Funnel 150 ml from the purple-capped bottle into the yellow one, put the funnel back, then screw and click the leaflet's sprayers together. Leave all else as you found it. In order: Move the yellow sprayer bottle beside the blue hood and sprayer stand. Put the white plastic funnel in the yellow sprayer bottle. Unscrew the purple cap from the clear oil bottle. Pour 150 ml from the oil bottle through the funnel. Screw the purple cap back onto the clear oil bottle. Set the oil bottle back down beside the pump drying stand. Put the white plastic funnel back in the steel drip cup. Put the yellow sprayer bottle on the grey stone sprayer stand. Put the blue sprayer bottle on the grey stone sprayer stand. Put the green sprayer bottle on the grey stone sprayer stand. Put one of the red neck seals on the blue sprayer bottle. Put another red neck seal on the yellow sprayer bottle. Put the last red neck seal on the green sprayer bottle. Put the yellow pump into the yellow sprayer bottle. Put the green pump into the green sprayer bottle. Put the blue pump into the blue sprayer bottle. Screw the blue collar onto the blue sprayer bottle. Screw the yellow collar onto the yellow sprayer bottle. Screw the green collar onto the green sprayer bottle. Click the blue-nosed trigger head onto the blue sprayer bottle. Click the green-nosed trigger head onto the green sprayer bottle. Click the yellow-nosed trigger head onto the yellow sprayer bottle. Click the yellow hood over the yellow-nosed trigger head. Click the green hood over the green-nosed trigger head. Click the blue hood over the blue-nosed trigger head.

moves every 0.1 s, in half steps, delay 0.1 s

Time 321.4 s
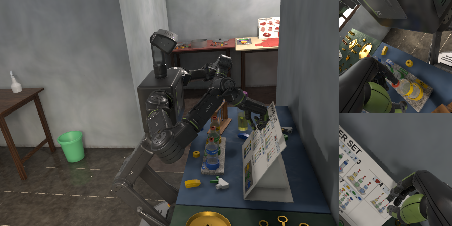C524 R570628493510599501599490504004t515537625i524556625m506556625r490540566l479540560e485615449 L544647614500600500560500580022t515479625i515428626m506457574r490460566l478461560e546633692

L518502597t500496500
L513502570t501494498i501509498m500500499r500500499l500500499
L507500536503500499500t500498500i500502500m500499500l501500500
L502498511m500500501
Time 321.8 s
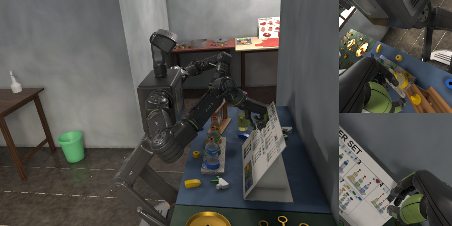C524 R570628493510599501599490504004t515537625i524556625m506556625r490540566l479540560e485615449 L547647632500600499561500579012t515472624i516435625m506457574r490460566l478461559e527625706

Lm500500501
Li500499500
L497500501
L497510501
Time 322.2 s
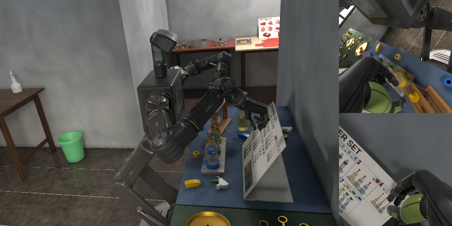C524 R570629493510599501599490504004t515537625i524556625m506556625r490540566l479540560e485615449 L548647633500600500561500579015t515474625i515433626m506457575r490460566l479461560e526625707

L497522501
L498538499
L498550499
L497552501499500502500
